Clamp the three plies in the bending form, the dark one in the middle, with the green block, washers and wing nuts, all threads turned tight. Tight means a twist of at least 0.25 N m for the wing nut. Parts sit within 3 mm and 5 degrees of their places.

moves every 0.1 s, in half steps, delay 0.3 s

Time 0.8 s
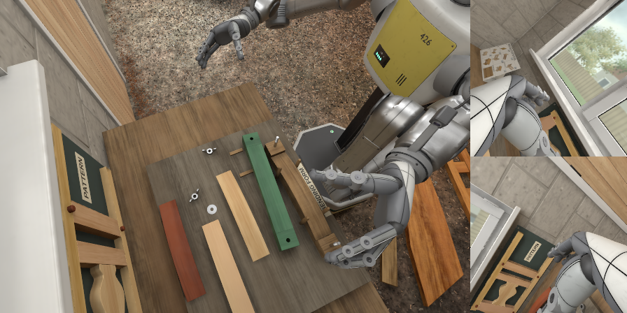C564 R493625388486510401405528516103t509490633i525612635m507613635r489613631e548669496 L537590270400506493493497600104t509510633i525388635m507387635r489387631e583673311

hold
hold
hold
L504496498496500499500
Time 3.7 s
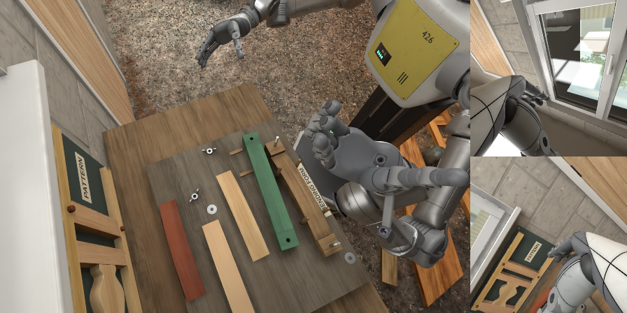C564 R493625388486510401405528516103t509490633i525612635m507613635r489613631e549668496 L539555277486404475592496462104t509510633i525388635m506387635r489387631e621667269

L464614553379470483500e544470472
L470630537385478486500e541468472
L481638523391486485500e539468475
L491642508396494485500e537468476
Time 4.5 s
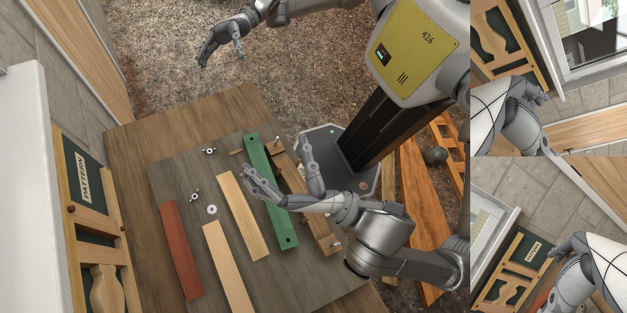C564 R493625388486510401405528516103t509490633i525612635m507613635r489613631e549668496 L523608300454486588588483544104t509510633i525388635m506387635r489387631e642655256

L531594469439516486500
L530578470449514487500e512478492
L528564472459514487500e509486495
L526550478468512489500
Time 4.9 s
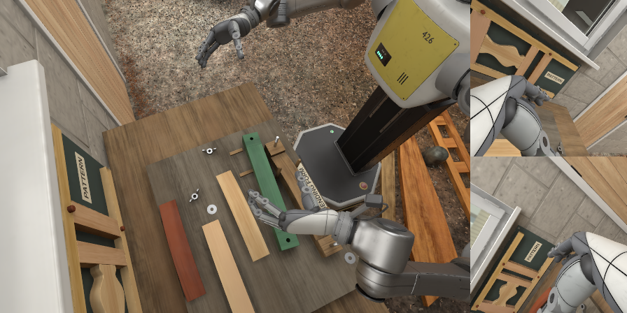C564 R493625388486510401405528516103t509490633i525612635m507613635r489613631e549668496 L528636294463540583591498542104t509510633i525388635m506387635r489387631e649649252

L521536484476510491500
L515522489484506494500
L508510494
hold
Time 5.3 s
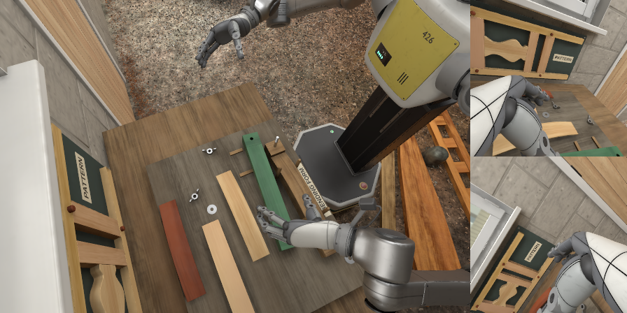C564 R493625388486510401405528516103t509490633i525612635m507613635r489613631e549668496 L534651288475565571594500533104t509510633i525388635m506387635r489387631e653645251

hold
hold
hold
L502496504
L503494505
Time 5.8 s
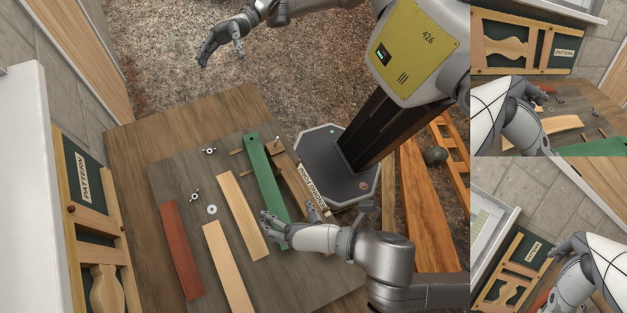C564 R493625388486510401405528516103t509490633i525612635m507613635r489613631e549668496 L535654286477569569595500531104t509510633i525388635m506387635r489387631e654643250

hold
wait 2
B503501502
B513503509
B526507517
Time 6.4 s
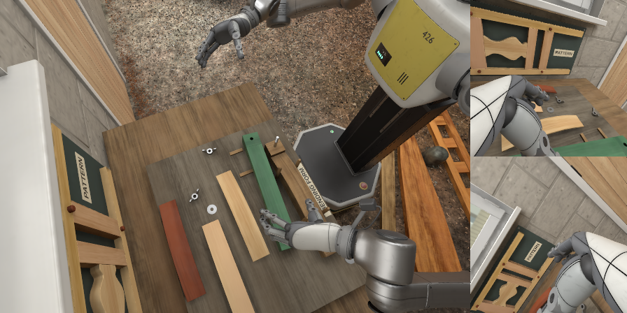C564 R493625388486510401405528516103t509490633i525612635m507613635r489613631e549668496 L536653286477569569595500531104t509510633i525388635m506387635r489387631e654643250

B535510523
B538510525
L501500498500502500500 B533508522
B521505514
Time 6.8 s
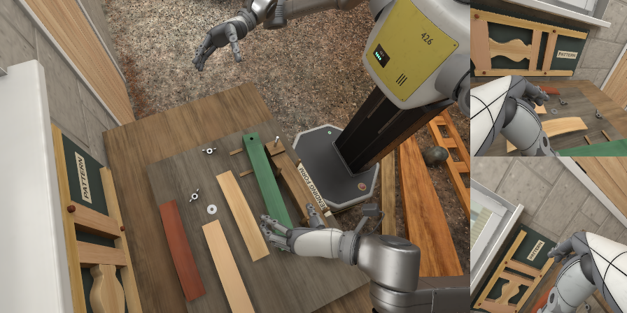C564 R489624382489509401405528513103t509490633i525612635m507613635r489613631e542668490 L535652281475569568594500534104t509510633i525388635m506387635r489387631e653643247

hold
hold
hold
hold
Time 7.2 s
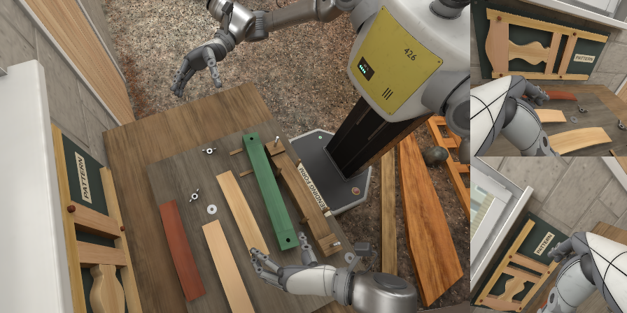C564 R477626361495510401404529507103t509490633i525612635m507613635r489613631e525668475 L529654264472569567592499539104t509510633i525388635m506387635r489387631e651643240

hold
hold
hold
hold
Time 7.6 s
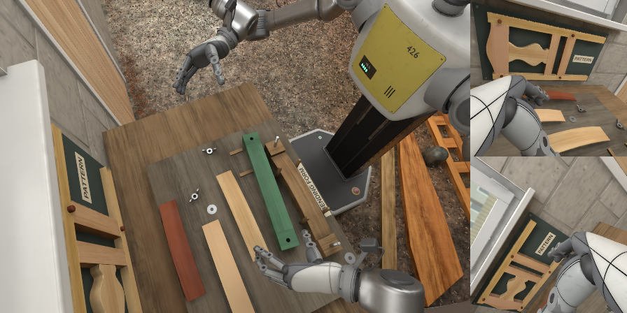C564 R479625363495510401404528507103t509490633i525612635m507613635r489613631e525668475 L531653266472569566592500539104t509510633i525388635m506387635r489387631e651643240

hold
hold
hold
Li498500500m499514500r500505501
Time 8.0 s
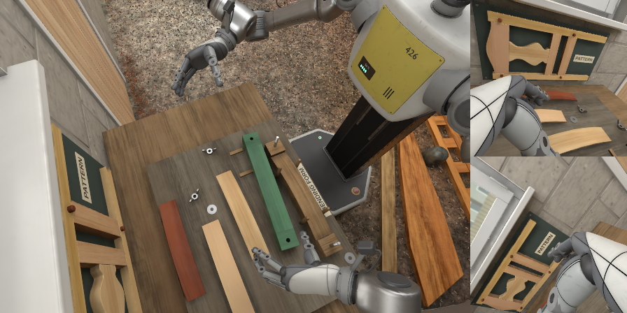C564 R479625362495510401404528507103t509490633i525612635m507613635r489613631e525668475 L530653265472569566592500539104t509510633i525388635m506387635r489387631e651643240

Li495500500m498542489r499529498
Li493500500m499560463r499563474
Li494500500m501547448r501561447
Lm502522459r505533448
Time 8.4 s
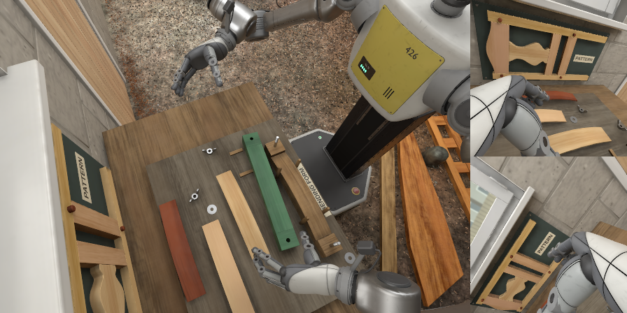C564 R478625362495510401404528507103t509490633i525612635m507613635r489613631e525668475 L530653265472569566592500539104t509510633i524388635m506391635r489388632e651643240

Lm501504481r502506470
Lm501501495r500501491
Lr500501495
Lm500500499
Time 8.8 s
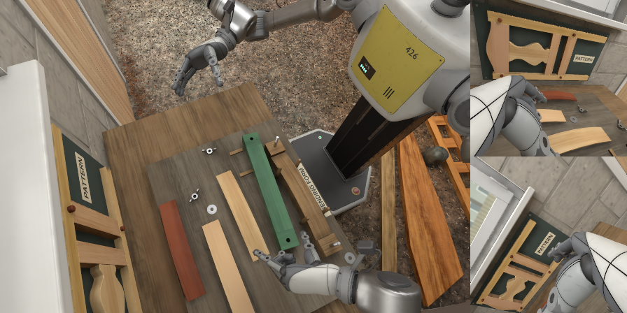C564 R478625362495510401404528507103t509490633i525612635m507613635r489613631e525668475 L530653265472569566592500539073t509510633i517388634m506452586r490456584e651643240

Lt500497501i499506501
L493506499498500499500t501493501i499509501r500500499
L479516493496500499500i500508501
L463530488493500496500i500505500
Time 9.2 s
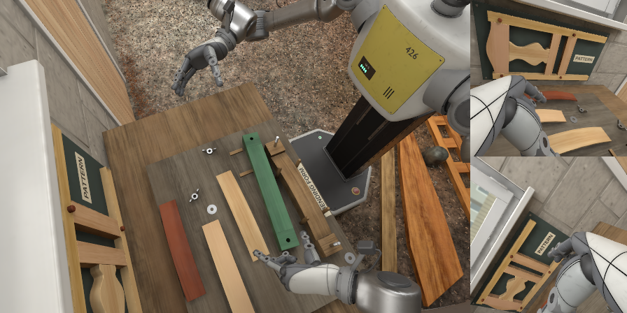C564 R478625362495510401404528507103t509490633i525612635m507613635r489613631e525668475 L530653265472569566592500539073t509510633i517388634m507453581r489457572e651643240

L450542482490500497500t500497499i500502500
L438550478488500495500t501497500
L433554474485498496500t500499500i500502500
L431556474485498496500t500499500i500499500
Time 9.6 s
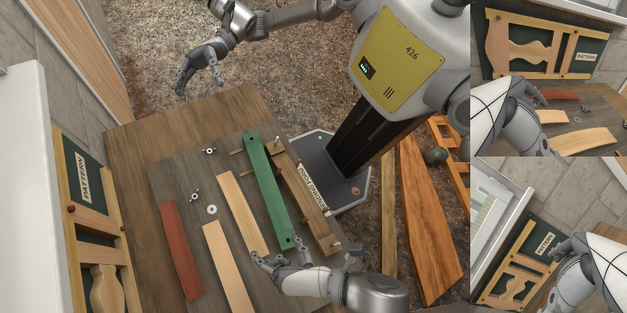C564 R479625362495510401404528507103t509490633i525612635m507613635r489613631e525668475 L526657263473572564592499539062t510503634i516398635m507453580r489457572e646645240

L432556475485498496500t500499500i500499500
L437554476485498496500i500499500
L445548478487498497500
L459534484491500498500
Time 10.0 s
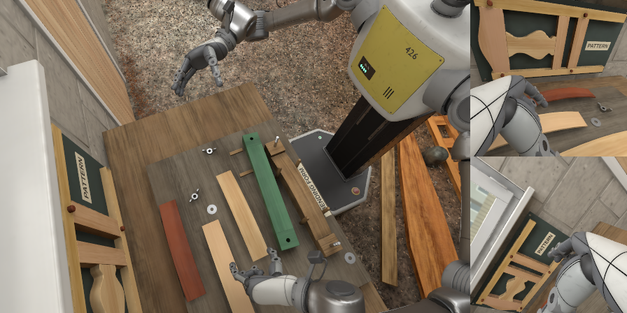C564 R478625362495510401404528507103t509490633i525612635m507613635r489613631e525668475 L511670257476578558592499539059t510501634i516399635m507453580r489457572e632648242

L474522491493500499500
L488508495
L498502499497498500500
hold
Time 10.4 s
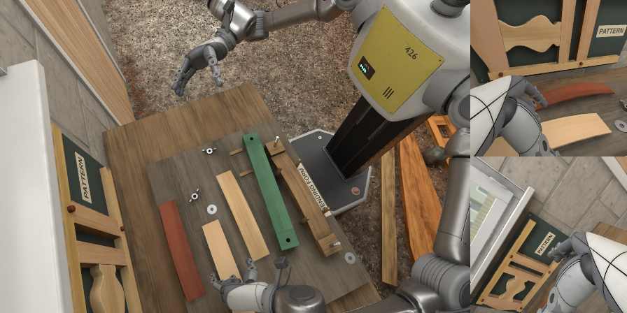C564 R478625362495510401404528507103t509490633i525612635m507613635r489613631e525668475 L499681252479583552592499538058t510500634i516398635m507453580r489457572e619650245

hold
hold
hold
L502508501t500498500i500503500
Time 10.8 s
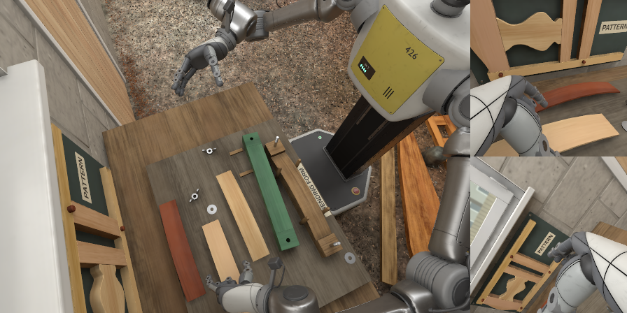C564 R478625362495510401404528507103t509490633i525612635m507613635r489613631e525668475 L497682251479584550592500539058t510500634i516398635m507453580r489457572e617651246

L502520501t501494500i500507500
L500532503t501491500i500510500
L500538503t502490500i500511500
L500534503t502489500i500511500
L502522501t502490500i500510500
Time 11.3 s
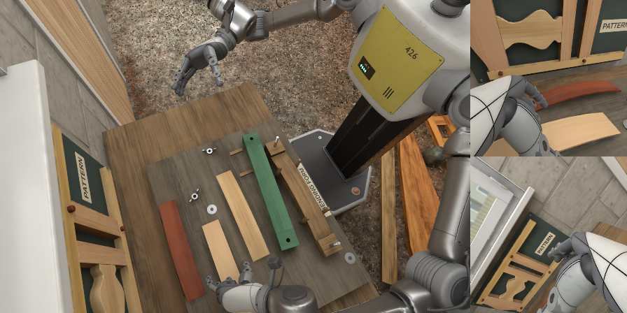C564 R478625362495510401404528507103t509490633i525612635m507613635r489613631e525668475 L497684251479584550592500539054t511498634i516402635m507453580r489457572e617652246

L503510500t502490500i500510500
L502502501t499502500i500501500
Lt500498499i501506499m500500499r500500499
Lt500491499i501511498m500500496r500500497
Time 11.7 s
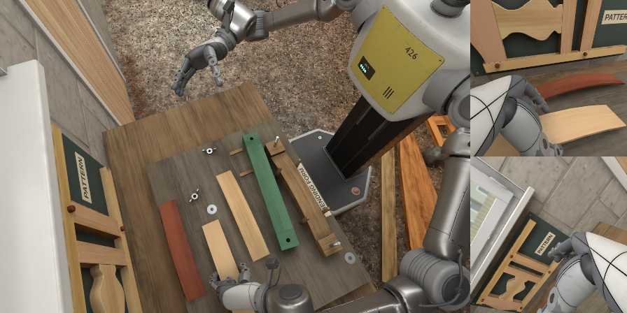C564 R478625362495510401404528507103t509490633i525612635m507613635r489613631e525668475 L497692251479584550592500539035t513485634i516415635m507453580r489457572e617655248

Lt500486499i501514498r500500497
Lt500486499m500500497r500500497
Lt501484498i502514498m500500497r500500497
Lt501485498m500500497r500500497
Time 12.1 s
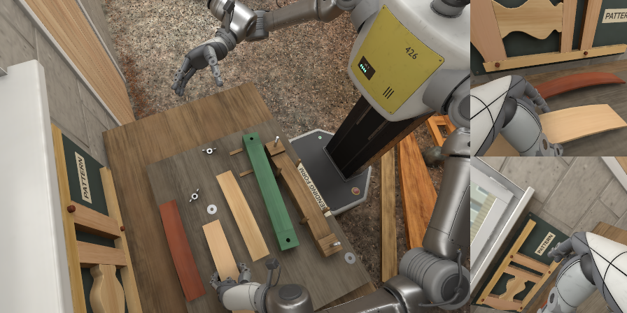C564 R478625362495510401404528507103t509490633i525612635m507613635r489613631e525668475 L497692251479584550592500539034t513486634i516417635m507453579r489457570e617655248

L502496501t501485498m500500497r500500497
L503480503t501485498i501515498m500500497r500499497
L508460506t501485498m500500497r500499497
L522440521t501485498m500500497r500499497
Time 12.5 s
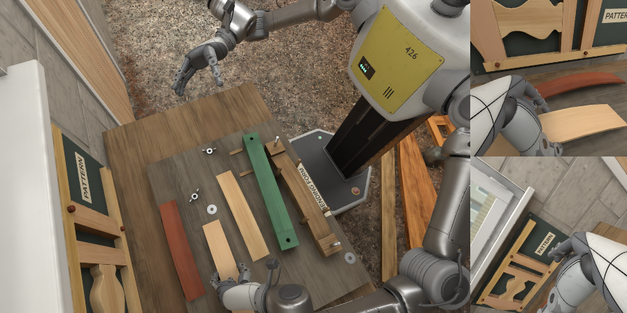C564 R478625362495510401404528507103t509490633i525612635m507613635r489613631e525668475 L497692251479584550592500539033t513484634i517417635m507453574r489457566e617655248

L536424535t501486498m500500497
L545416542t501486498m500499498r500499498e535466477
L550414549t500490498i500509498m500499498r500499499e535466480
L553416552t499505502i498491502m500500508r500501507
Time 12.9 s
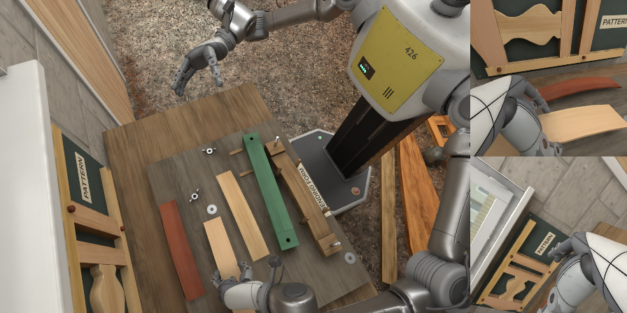C564 R478625362495510401404528507103t509490633i525612635m507613635r489613631e525668475 L499685253479584550592500539033t513484634i517417635m507453570r489456562e619652246

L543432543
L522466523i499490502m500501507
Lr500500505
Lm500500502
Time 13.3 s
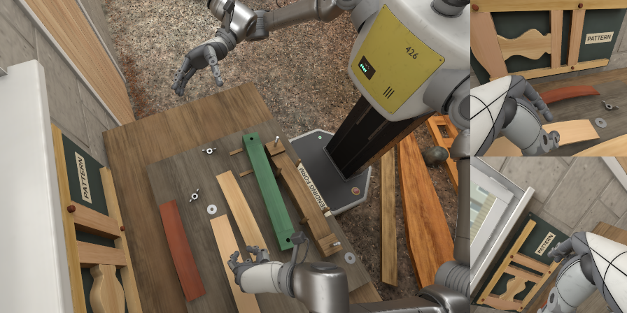C564 R478625362495510401404528507103t509490633i525612635m507613635r489613631e525667475 L509667263478584549592501540010t516469632i517432633m507452570r489455562e628643240

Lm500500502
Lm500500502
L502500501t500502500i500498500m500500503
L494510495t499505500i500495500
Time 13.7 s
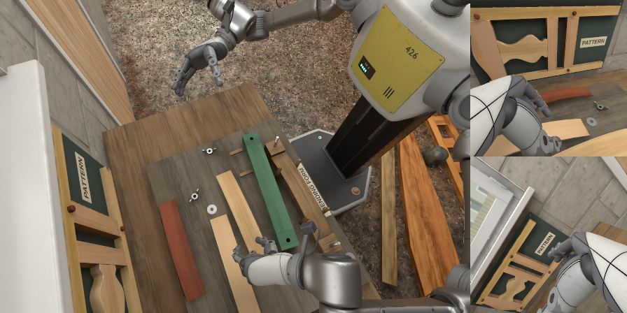C564 R478625362495510401404528507103t509490633i525612635m507613635r489613631e525668475 L512663266479584550592500539022t514476634i516422635m507453577r489456571e630641240

L486526486500502500500t499508500i500492500
L478544477500504500500t498510500i500490500
L471556469500504500500t498511500i500489500
L469558469499504502500t498511500i500489500
